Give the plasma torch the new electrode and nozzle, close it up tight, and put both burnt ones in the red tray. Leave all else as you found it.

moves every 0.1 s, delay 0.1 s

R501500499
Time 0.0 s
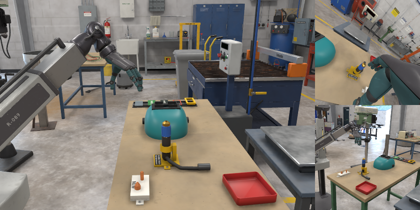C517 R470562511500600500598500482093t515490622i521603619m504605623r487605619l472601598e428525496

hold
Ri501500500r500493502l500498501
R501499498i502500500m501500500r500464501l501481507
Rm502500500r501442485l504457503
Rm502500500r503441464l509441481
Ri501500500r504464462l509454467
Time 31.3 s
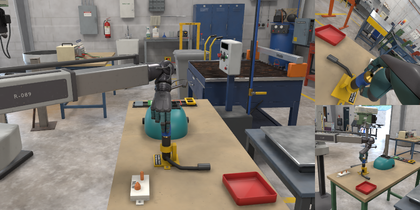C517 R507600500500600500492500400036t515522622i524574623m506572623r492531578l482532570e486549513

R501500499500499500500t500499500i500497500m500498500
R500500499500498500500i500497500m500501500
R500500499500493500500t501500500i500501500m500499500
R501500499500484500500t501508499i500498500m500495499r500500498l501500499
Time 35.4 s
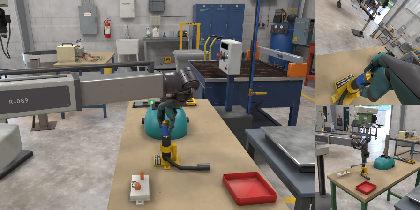C517 R507600500499600499459500591038t516521622i524574623m506574623r492528566l483531558e501549470

R500500499500554499500i500501500r499502508l499501507
R500499499500554499500r500502507l500501506
R500499499500553499500r500502504
R500499499500553499500r500501503l500501505
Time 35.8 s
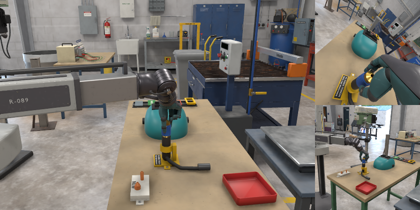C517 R507600500499600499534501594039t515520622i524574623m506574623r492531576l482532565e482549464

R500500499500554499500l500501505
R500500499500554498500
R500499499500554498500
R500498500499553499500l500500501
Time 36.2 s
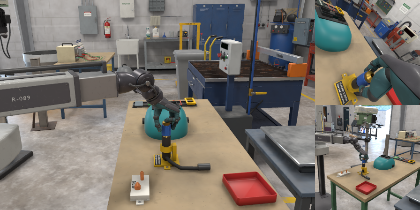C517 R507600500499600500590501544039t515521622i524575623m506574623r492532578l482532570e464549471

R501499500499553499500
R502499500499554499500
R501499499499554499500
R501499499499554500500
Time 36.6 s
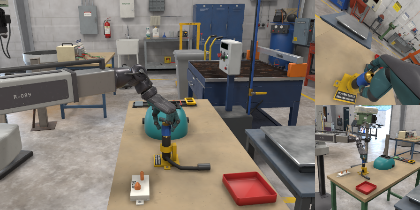C517 R507600500499600501592501461039t515521622i524575623m506574623r492532578l482532570e460549492

R501499499499554500500
R501499500499554500500
R501499499499554501500
R501499499499554501500
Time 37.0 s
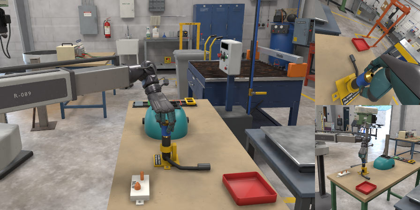C517 R507600500501600502547501412039t515521622i524575623m506574623r492532578l482532570e469549505

R501499499499550501500
R501499499499532501500
R501499499499513502500
R500499499
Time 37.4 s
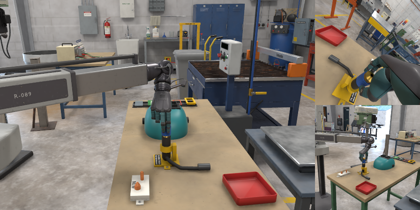C517 R507600500500600500492500400039t515521622i524575623m506574623r492532578l482532570e485549513

hold
Rt500501500i500499500m501498500
Rt500505500i500495500m501495500
R501500499500499500500m500495500
Rt500504500i500495500m500495500
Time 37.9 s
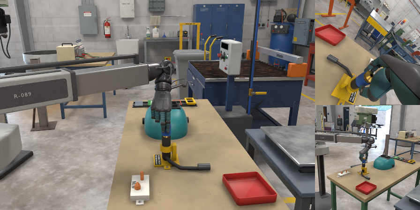C517 R507599500500600500492500400036t515522622i524573623m507572623r492532578l482532570e486549513

R500500499t500501500i500499500m500499500
R500500499500499500500t500508498i499496499m500496498r500499498l500500499
R501500499500498500500t501515495i499493498m499492497r500499496l501499497
R501500499500492500500t502519494i499490498m499490497l502499496
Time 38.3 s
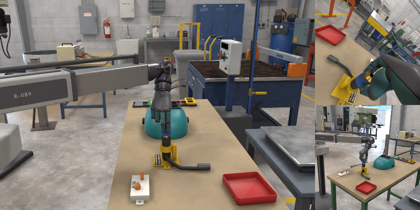C517 R507600500500600500493500400031t515524622i524571623m507570623r492531578l482532570e485549513

R500499499500484500500r500499496l502499496
R500499498501469500500t501518495r500499496l502499496
R501500498501456500500r500499496l501499496
R501499499500449500500r500499496l501499496
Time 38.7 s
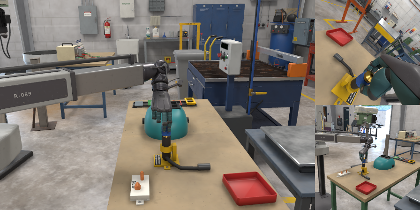C517 R507600500499600500517500401029t516526621i524570623m506569623r492530574l484531564e479549511

R501499499500447499500r500499496
R501500499501446499500r500499496l500500498
R501500499501446499500r500499496
R501500499501447500500
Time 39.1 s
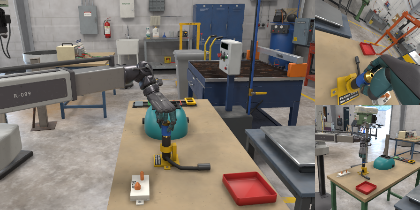C517 R507599500499600500580501440029t515526622i524570623m505569623r492529570l484530560e463549498

R501500499501447500500r500500496l500501499
R500500499501447500500
R500500499501446499500
R501500499501446500500i498490498r500500497l501501499
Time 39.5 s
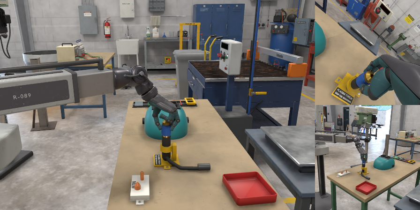C517 R507599500499600500599501512029t514526622i524570623m505569623r492528566l483530558e459548480

R501500499501446500500
R501500499501447500500
R500499499501447500500
R500499500500446501500
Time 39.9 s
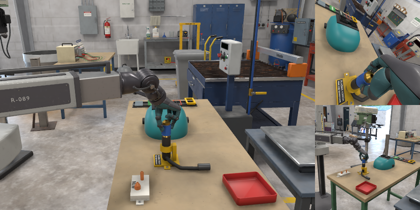C517 R507599500500600500564500577029t514525622i523569623m505569623r492528565l483531557e470549466

R500499500500445501500
R501499499500446501500
R500499499500446501500
R500499499500446501500
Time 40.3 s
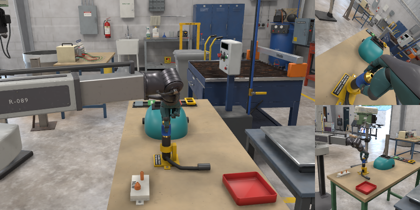C517 R507599500501600500483500598029t514525622i523569623m505569623r492528565l483531556e494548466

R501499499500446501500
R501499499499446501500
R500499499499450502500
R500498499499468502500
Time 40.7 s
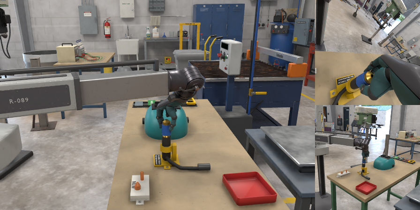C517 R507599500501600501419500559029t514525622i523569623m505569623r492528565l483531556e510548479

R500497498499487501500
R500497498
R500498499
hold
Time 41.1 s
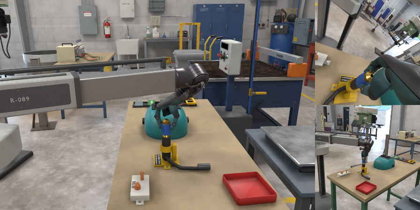C517 R507598500500600501409500542029t514525622i523569623m505569623r492528565l483531556e511548482

hold
hold
R500497499
R500496499500503500500
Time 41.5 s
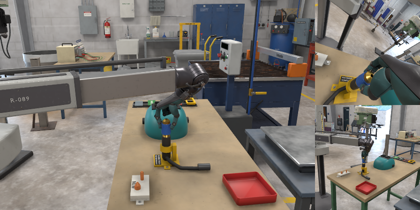C517 R507598500500600500409500542029t514525622i523569623m505569623r492528565l483531556e511548482

R500497499500521500500
R501499498500540500500
R500499498500550500500
R500499498500553500500
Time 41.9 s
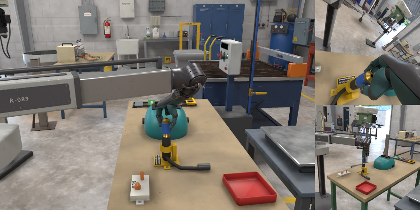C517 R507597500500600500438500578029t514525622i523569623m505569623r492528565l483531556e504547472

R499499499501554500500
R500497499501550499500
R500489499501532499500
R500479499501513499500
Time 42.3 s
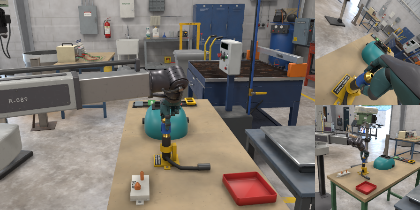C517 R507597500499600500495500600029t514525622i523569623m505569623r492528565l483531556e491547465

R501473498
R499473498500500500500
R494479498
R487489497
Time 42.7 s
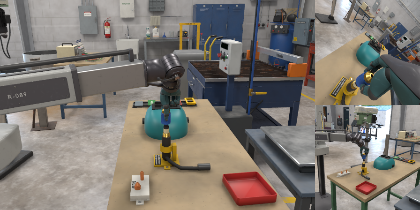C517 R507586500500600500500500600029t514525622i523569623m505569623r492528565l483531556e488538464

R475502494
R465514493
R459524492500501500500
R458530492
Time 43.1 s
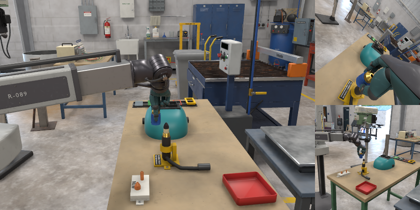C517 R495589498500600500500500600029t514525622i523569623m505569623r492528565l483531556e478539462

R461536493
R469540494500500501500
R479543495
R486544496
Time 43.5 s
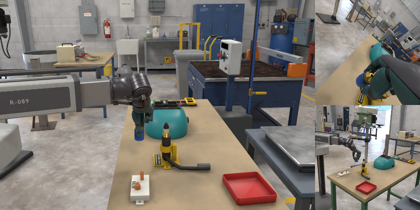C517 R480604496500600500501500600029t514525622i523569623m505569623r492528565l483531556e462551458

R493545498
R498543499500501500500
R501535499
R500525499
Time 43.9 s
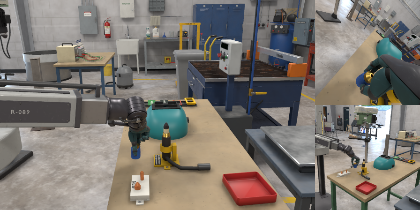C517 R477624495500600500502500600029t514525622i523569623m505569623r492528565l483531556e458569458

R500514499
R501506499
R501501499
hold
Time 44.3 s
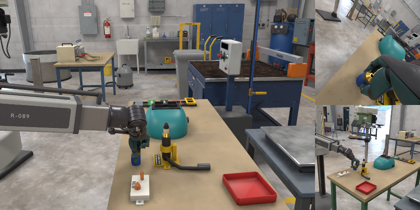C517 R477628495500600500502500600029t514525622i523569623m505569623r492528565l483531556e459573458

hold
R501500499
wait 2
Rt501515496i499493499m501493498
R500500499500499500500t500505499i500498500m500498499r500500499
Rt500499500i500501500m499500500r500501500
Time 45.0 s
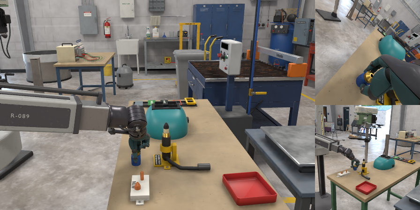C517 R477628495500600500501500600030t514525622i523570623m506569623r492528565l483531556e459573458

Rm499500500r499500500
R501500499500499500500t500499500m500501500r500499500
R501499499i500501500r500499500
R501494498t500497500i500503500m500503500r500500499
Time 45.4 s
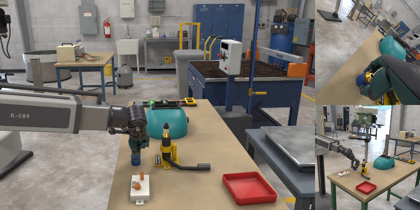C517 R477628495500600500500500600033t514523622i524571623m505571623r492528565l484531557e459572458

R501486498t501493500i500507500m500507500r500500503l500499504
R501475499i500508500m501508500l499500505
R501467499501501500500i500505500r499502506l499501509
R506463500501502500500i500501500r499501506l499501508
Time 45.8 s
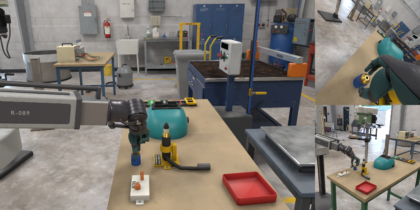C517 R477621495500600500500500600047t515517622i524578623m506578623r492528569l483531561e459568458

R513462501501504500500l500501505
R522462502501508499500r500501503
R529463503502511499500r500501502l500501502
R534464504502511498500r500501502l500501502
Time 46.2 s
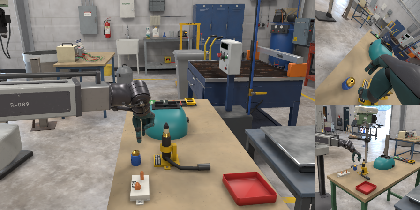C517 R484605496501600501508499600048t515516622i524579623m506579623r492530575l482532567e461555458

R536465505502511498500r500501502l500501502
R537468505502511498500
R536472504502511498500l500500501
R530482503501510498500l500500502
